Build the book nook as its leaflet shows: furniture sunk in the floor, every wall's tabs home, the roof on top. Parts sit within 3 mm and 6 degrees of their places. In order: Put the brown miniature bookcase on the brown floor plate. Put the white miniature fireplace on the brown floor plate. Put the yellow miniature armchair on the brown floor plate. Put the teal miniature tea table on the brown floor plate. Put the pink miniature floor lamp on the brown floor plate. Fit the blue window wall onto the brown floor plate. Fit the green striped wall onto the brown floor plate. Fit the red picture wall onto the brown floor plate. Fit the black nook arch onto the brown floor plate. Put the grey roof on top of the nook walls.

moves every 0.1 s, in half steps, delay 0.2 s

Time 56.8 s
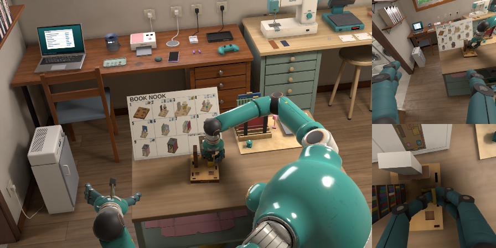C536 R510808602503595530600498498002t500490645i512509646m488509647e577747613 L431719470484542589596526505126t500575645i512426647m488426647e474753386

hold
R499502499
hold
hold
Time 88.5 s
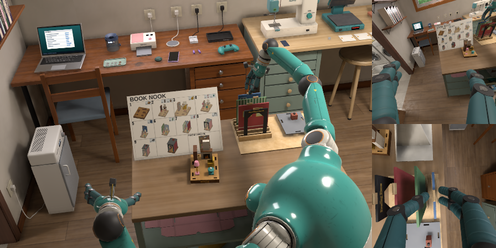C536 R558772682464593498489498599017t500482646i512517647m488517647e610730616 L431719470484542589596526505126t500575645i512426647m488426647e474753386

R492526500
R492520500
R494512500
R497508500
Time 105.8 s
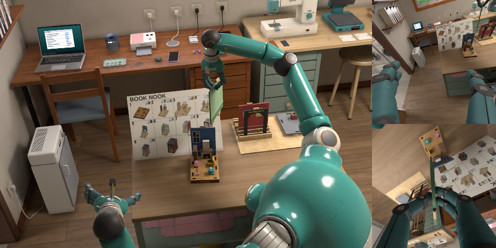C536 R511724614504598520407497537000t500490645i512507647m488508646e580693599 L431719470484542589596527505126t500575645i512426647m488426647e474753385

R424494420500472503500e439490461
R426494422500472503500
R430504426500474500500
R436516436500476500500
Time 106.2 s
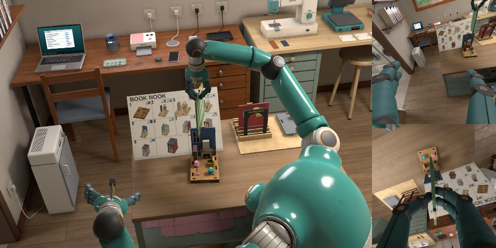C536 R495723597499598521401496517000t500491645i512507647m488508646e567691591 L431719470484542589596527505126t500575645i512426647m488426647e474753385

R454540461500482503500
R472568487500490503500
R488592508
R495602518
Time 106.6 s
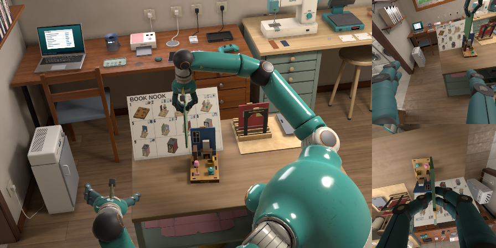C536 R482729586496598520400495501000t500491645i512507647m488508646e556692585 L430720470484542589596526505126t500575645i512426647m488426647e474753385

R498606521
R498606521
R500600521
R503592521
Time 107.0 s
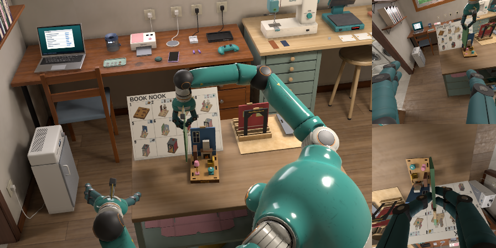C536 R481751589495598520400495500000t500491645i512507647m488508646e557701592 L431719470484542589596526504126t500575645i512426647m488426647e474753385

R509574522
R513554518
R514534512
R511518509
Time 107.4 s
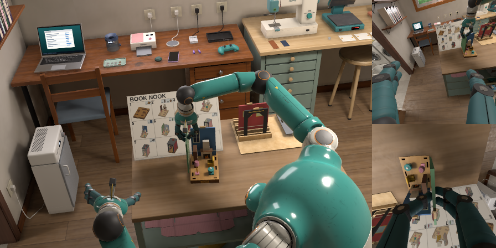C536 R482769594495598520400495500000t500491645i512507647m488508646e558710598 L431719470484542589596526504126t500575645i512426647m488426647e474753385

R505506506
hold
hold
hold
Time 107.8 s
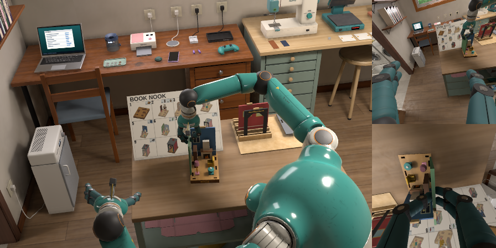C536 R484773595495598520400495500000t500491645i512507647m488508646e561712600 L431719470484542589596526505126t500575645i512426647m488426647e474753385

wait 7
R504502502
R507506505
R508508506
R507506507
R504504504499500499500
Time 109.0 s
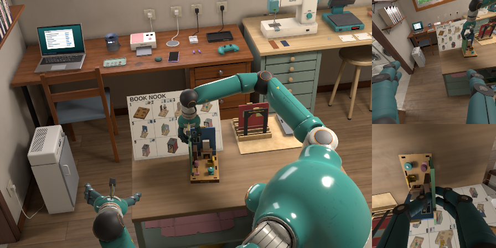C536 R485774596495598520400495500000t500491645i512507647m488508646e561712601 L431719470484542589596526505126t500575645i512426647m488426647e474753385

R500506500
R499506499
R500506500t500522488i500481490m500482490
R501508499
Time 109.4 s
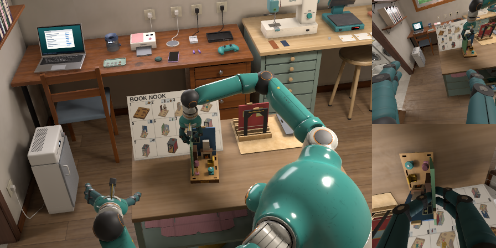C536 R486775597496598519400496500000t500491645i512507647m488508646e562713602 L431719470484542589596526505126t500575645i512426647m488426647e474753385

R500512500
R500514500
R500512500
R500510500
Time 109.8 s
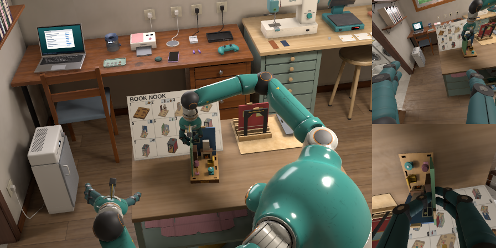C536 R486777597496598519400496500000t500490645i512507647m488507646e562714602 L431719470484542589596526505126t500575645i512426647m488426647e474753385

R500508500
hold
hold
hold
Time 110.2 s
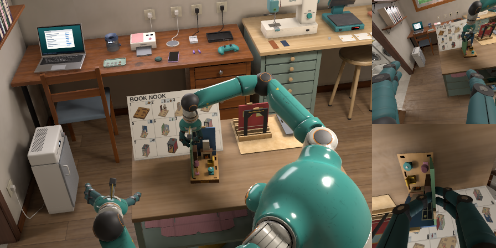C536 R486779597496598519400495500000t500490645i512507647m488507646e562715602 L431719470484542589596527505126t500575645i512426647m488426647e474753385

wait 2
Rt500512495i500490496m500491496
Rt500501500i500499500m500499500
Rt500498500i500501500m500501500
Rt500497500i500502500m500502500
Rt500497499i500503499m500503499
Rt500494500i500508500m500507500
Ri500507500
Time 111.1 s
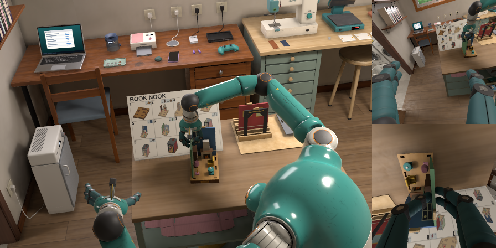C536 R486780596496598519400496500004t500488646i512509647m488509647e561715602 L431720470484542589596526504126t500575645i512426647m488426647e474753385

Rt500497500i500505500
hold
hold
hold
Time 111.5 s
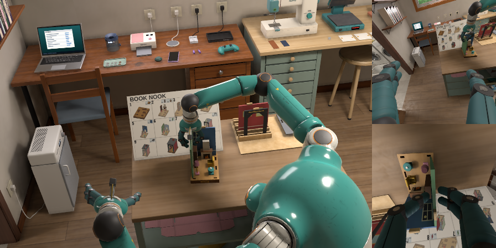C536 R486780596496598519400496500016t500482646i512516647m488516647e561715602 L431719470484542589596527505126t500575645i512426647m488426647e474753385

hold
R500498500
hold
R501494499
R502486496
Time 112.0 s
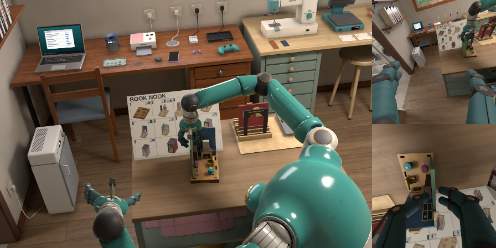C536 R486779596496598519400496500016t500483645i512517647m488516647e561715602 L431719470484542589596526505126t500575645i512426647m488426647e474753385

R500472494
R500460492500502500500
R509456495497508500500e509474495
R521458505493518501500
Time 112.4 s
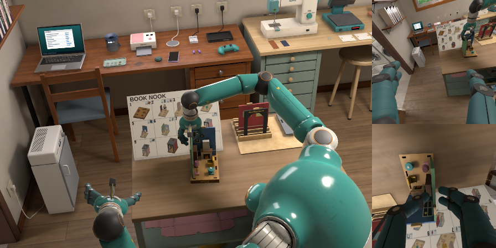C536 R486775596496598519400495500016t500483645i512517647m488516647e562714602 L431719470484542589596526505126t500575645i512426647m488426647e474753385

R539470524490526501500
R557482545487532501500
R570494558486536502500
R575498561486538502500
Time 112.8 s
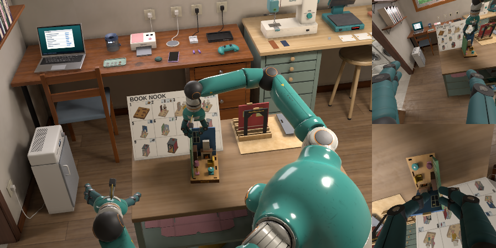C536 R492767598497599515401495515017t500483645i512517647m488516647e566709602 L431719470484542590596526504126t500575645i512426647m488426647e474753385

R575498561487536504500
R575498561487536504500e580502519
R575498561486536505500
R574496560487536507500
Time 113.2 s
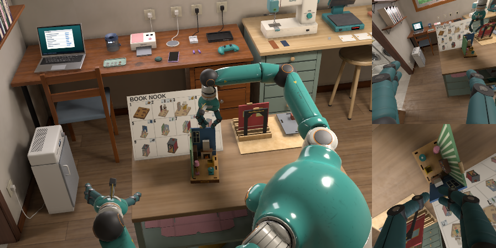C536 R508767611497600505409495542017t500483645i512517647m488516647e583711609 L431719470484542590596526504126t500575645i512426647m488426647e474753385

R575500561490536507500
R575498561490536507500
R575498561490536509500
R575498561490536509500
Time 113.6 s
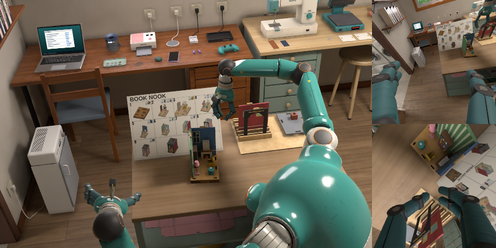C536 R524766624492600498425496566017t500483645i512517647m488516647e600712612 L431720470484542590596526504126t500575645i512426647m488426647e474753385

R578498561491536511500
R578500561491536511500
R581500562493536510500
R581500562494536511500
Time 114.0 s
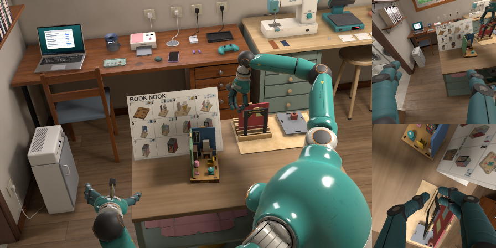C536 R541766637483598493445496584017t500483645i512517647m488516647e617715611 L431719470484542590596526504126t500575645i512426647m488426647e474753385

R581502562495536513500
R581502562495536513500
R571504557497534511500
R556510546498528510500
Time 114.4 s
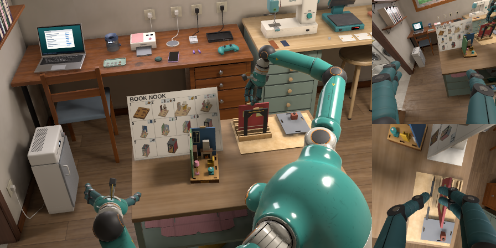C536 R558766651473596494470497595017t500483645i512517647m488516647e630717607 L431719470484542590596526504126t500575645i512426647m488426647e474753385

R537514531498518507500
R515516516498510504500
R503512506
hold
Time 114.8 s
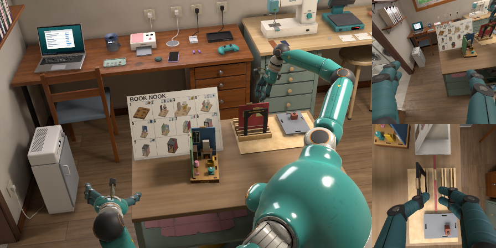C536 R568768660466594498488498599017t500483645i512517647m488516647e637717604 L431719470484542589596526504126t500575645i512426647m488426647e474753385

hold
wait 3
R497508500
R493518501
R489528500
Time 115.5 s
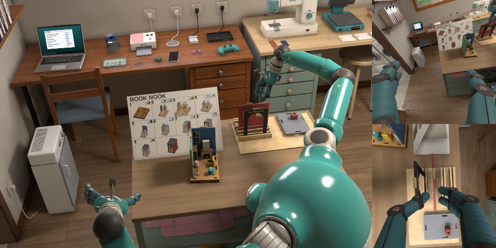C536 R568769660466594498489498599017t500483645i512517647m488516647e638717604 L431719470484542589596526505126t500575645i512426647m488426647e474753385

R489530500
R489530500
R490526501
R492520500
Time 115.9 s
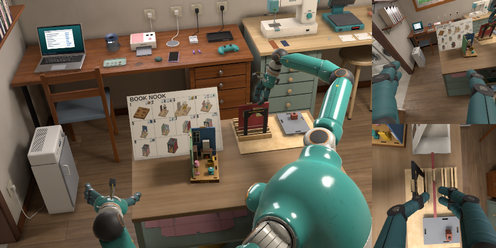C536 R566774660466594498489498599017t500483645i512517647m488516647e637718605 L431719470484542589596526505126t500575645i512426647m488426647e474753385

R494514500
R497508500
hold
hold
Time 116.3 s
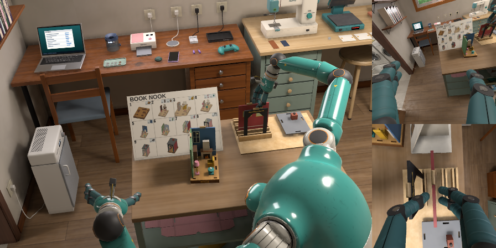C536 R565779660466594498489498599017t500483645i512517647m488516647e635718606 L431719470484542589596526505126t500575645i512426647m488426647e474753385

Rt500504500i500495500m500496500
Rm500495500
Rt500504500i500495500m500495500
Rt500504500i500494500m500495500
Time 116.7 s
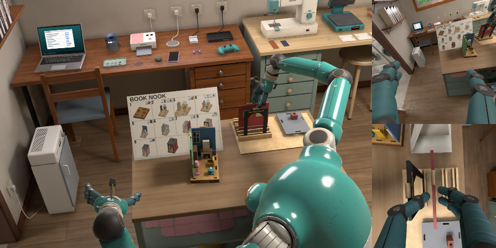C536 R565779660466594498489498599013t500484645i512515647m488515647e635719606 L431719470484542589596526505126t500575645i512426647m488426647e474753385

Rt500504500i500494500m500495500
Rt500504500i500494500m500495500
Rt500499500i500499500m500494500
Rt500505498i500495498m500496498
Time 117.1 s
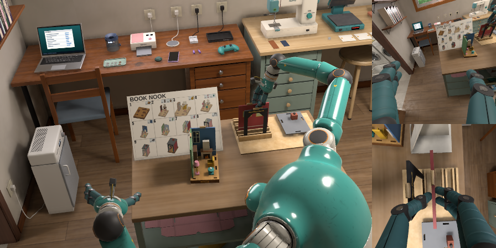C536 R565779660466594498489498599004t500488646i512509647m488509647e635719606 L431719470484542589596526505126t500575645i512426647m488426647e474753385

Rt500514493i500489494m500491495
Rt500523488i500484492m500486492
Rt500523487i500483491m500484491
Rt500522488m500484492
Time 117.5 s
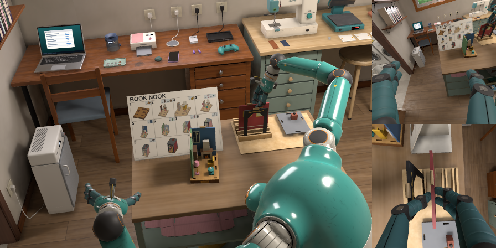C536 R565779660466594498489498599001t500489645i512507647m488507646e635719606 L431719470484542589596526504126t500575645i512426647m488426647e474753385

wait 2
R500492500
R500482500
R500464500
R500446500
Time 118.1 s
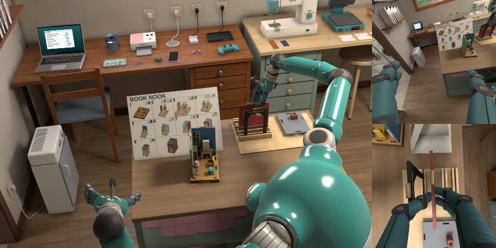C536 R565778660466594498489498599000t500490645i512507646m488507646e635718606 L431719470484542589596526504126t500575645i512426647m488426647e474753385

R500432500500504500500
R500422500500510500500
R501414499501518499500
R502408496500528500500
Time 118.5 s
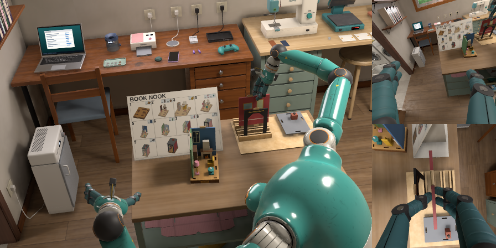C536 R565766660466594499491498600000t500490645i512507646m488507646e635717605 L431719470484542589596526505126t500575645i512426647m488426647e474753385

R503404494500534500500
R503404494500536500500
R503402494500538500500
R500406492500538500500
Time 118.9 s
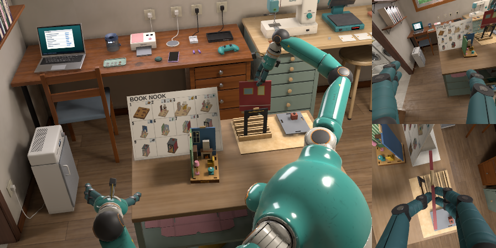C536 R565746660467594507513497599000t500490645i512507646m488507646e635715605 L431719470484542589596526505126t500575645i512426647m488426647e474753385

R491426481500536500500
R480450467501536499500
R467482446501538499500
R455508430500538500500
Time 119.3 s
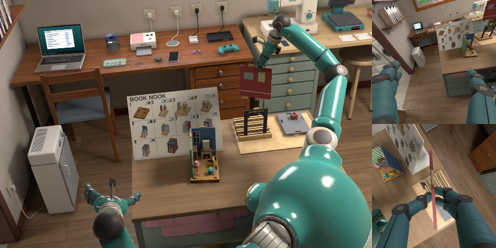C536 R564728657470594517540496592000t500490645i512507646m488507646e631713606 L431719470484542589596526505126t500575645i512426647m488426647e474753385

R448526423500536500500
R445530420500536500500
R444532418499538501500e477490505
R445534420499538501500e470486506
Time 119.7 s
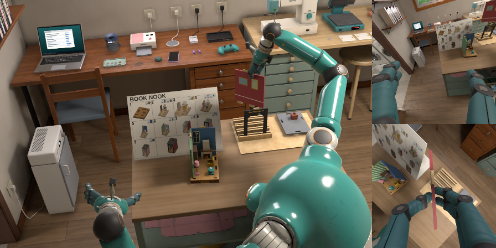C536 R555730642476594526563494577000t500490645i512507646m488507646e631712606 L431719470484542589596526504126t500575645i512426647m488426647e474753385

R445542423499538501500
R444552427499538499500
R442558431499538499500
R442562431499538501500
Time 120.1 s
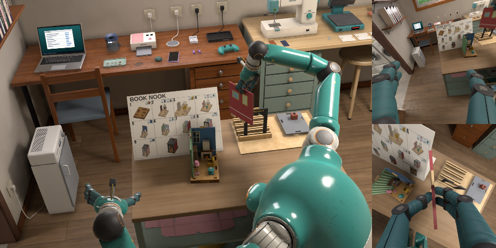C536 R543738625484593532582494557000t500490645i512507646m488507646e624710607 L431720470484542589596526505126t500575645i512426647m488426647e474753385

R445564431499538501500
R445564431500538500500
R442564431500538500500
R442562431500538500500e398502496
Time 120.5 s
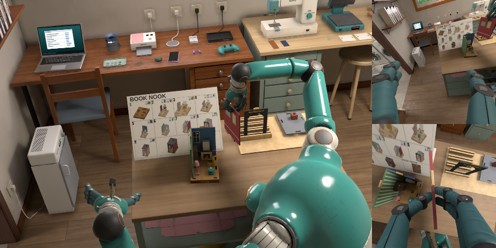C536 R531752610494593536595494532000t500490645i512507646m488507646e608710610 L431719470484542589596527505126t500575645i512426647m488426647e474753385

R446560438500536500500e403504489
R450556448499532501500
R459548470499522501500
R469544493500512500500
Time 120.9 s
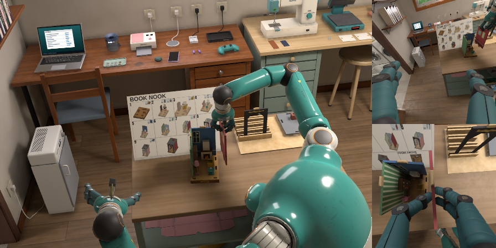C536 R519765596504593537600494505000t500490645i512507646m488507646e586710610 L431719470484542589596527505126t500575645i512426647m488426647e474753385

R480528505
R488516508
hold
hold
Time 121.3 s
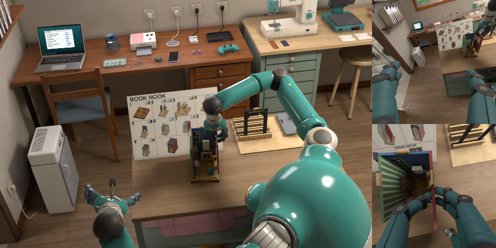C536 R513773595507593536600494497000t500490645i512507646m488507646e576714608 L431720470484542589596526505126t500575645i512426647m488426647e474753385

R500500500
hold
hold
hold
hold
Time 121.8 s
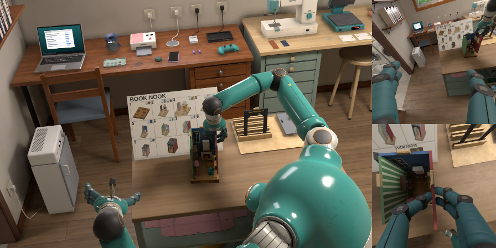C536 R513774595507593536600494497000t500490645i512507646m488507646e576715608 L431719470484542589596526505126t500575645i512426647m488426647e474753385

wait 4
R497502503501502501500
R494506508
R495508507501500501500
R497506503
R500504500
R500506500
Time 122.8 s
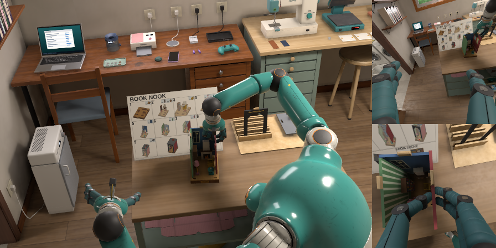C536 R512775596506593537600495496000t500490645i512507646m488507646e575715608 L431719470484542589596526505126t500575645i512426647m488426647e474753385

R500510500
R500512500
R501512499
R500512497
